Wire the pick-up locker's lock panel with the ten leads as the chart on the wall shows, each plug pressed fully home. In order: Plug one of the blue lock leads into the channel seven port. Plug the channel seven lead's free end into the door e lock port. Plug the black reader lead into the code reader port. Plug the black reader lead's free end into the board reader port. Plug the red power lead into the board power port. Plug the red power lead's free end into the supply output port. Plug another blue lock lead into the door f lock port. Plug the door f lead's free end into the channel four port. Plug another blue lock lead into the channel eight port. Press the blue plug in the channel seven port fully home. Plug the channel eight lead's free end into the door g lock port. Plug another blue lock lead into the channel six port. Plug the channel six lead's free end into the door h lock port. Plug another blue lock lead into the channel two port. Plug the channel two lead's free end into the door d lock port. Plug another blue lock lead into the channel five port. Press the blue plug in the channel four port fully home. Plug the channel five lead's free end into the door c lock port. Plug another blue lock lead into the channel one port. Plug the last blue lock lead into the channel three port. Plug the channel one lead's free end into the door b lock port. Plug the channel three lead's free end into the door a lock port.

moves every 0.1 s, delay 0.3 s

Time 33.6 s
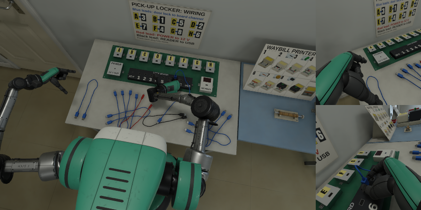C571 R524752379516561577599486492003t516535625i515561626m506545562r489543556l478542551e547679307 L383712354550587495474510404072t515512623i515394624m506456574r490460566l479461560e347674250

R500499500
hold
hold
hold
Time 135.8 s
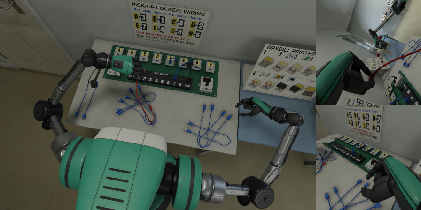C571 R596712316438578491482497598011t515528624i515566625m507543574r490540566l479540559e599704226 L476684352560577522422551536001t515465624i516441626m507456567r490458560l479460554e371699309

L488530518474485502500
L487530518474484502500
L487530518475484502500
L487531519475484502500e495499495
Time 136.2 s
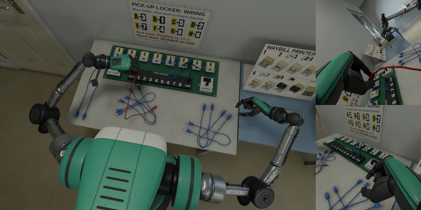C571 R596712316438578491482497598011t515528624i515566625m507543574r490540566l479540559e599704226 L471697358556583503417556498001t515465624i516441626m507456567r490458560l479460554e368701306

L487532520476483503500
L487532521477483503500t501493498
L487533523477483502500t501492498i501508498r500500499
L487533525478483502500t501491497i501509497m500500499l500499499
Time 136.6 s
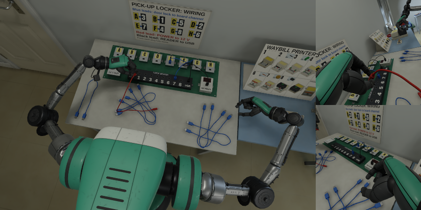C571 R596712316438578491482497598011t515528624i515566625m507543574r490540566l479540559e599704226 L466708364555582487420548464001t515465624i516441626m507456567r490458560l479460554e367701304

L487533529479483503500t501492498i501508498
L488531532481483503500t501491497i501509497m500500498r500500499
L490530536483485502500t501490497i501510497r500499498l500500499
L492529538485487502500t502488497i502511497m500500498
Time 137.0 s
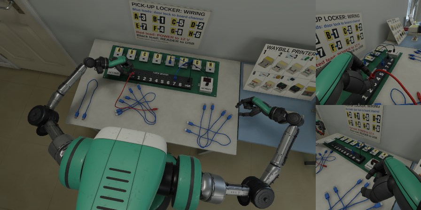C571 R596712316438578491482497598011t515528624i515566625m507543574r490540566l479540559e599704226 L461722374558577473431528433001t515464624i516442626m507456567r490458559l479460554e367702304

L495531533491491502500t502487496i502512496r499499498l500499499e523506516
L497533524497496501500m500499498l500499499e520508512
L498530514t501488496
L498525507
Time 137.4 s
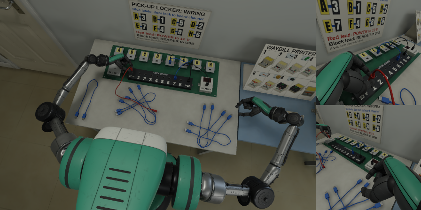C571 R596712316438578491482497598011t515528624i515566625m507543574r490540566l479540559e599704226 L456734388562571467447506415001t515464624i516442626m507456565r490457557l478459552e374705310

L499513503
Lt501490497i501510497
Lt501493498i501507498
Lt501494498i501506498m500501502r500501501l501501501
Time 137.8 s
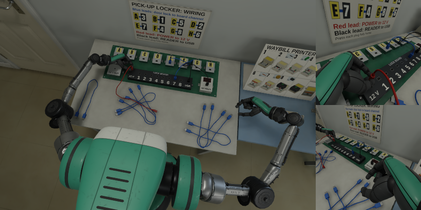C571 R596712316438578491482497598011t515528624i515566625m507543574r490540566l479540559e599704226 L455747395563570466450503413001t515464624i516442626m507455563r489457556l478458551e381709313

Lm500501503r500501502l501501502
hold
Lm499501502r500500502
hold
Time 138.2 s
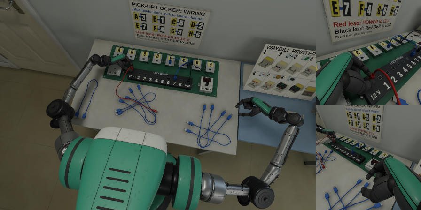C571 R596712316438578491482497598011t515528624i515566625m507543574r490540566l479540559e599704226 L455748395563570467450504413001t515465624i516442626m507455564r490458557l478459552e381709313

hold
hold
hold
L499503499498500499500
L498507499496500497500
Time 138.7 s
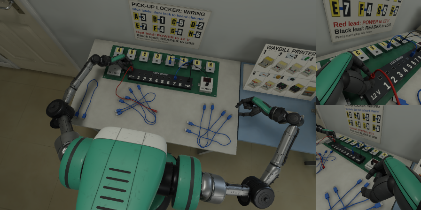C571 R596712316438578491482497598011t515528624i515566625m507543574r490540566l479540559e599704226 L455747395563570467450504413001t515465624i516441626m506456567r490458559l478459553e381709313

L498509499494500497500
L499508500495500497500
L500504501497500498500
L500501500
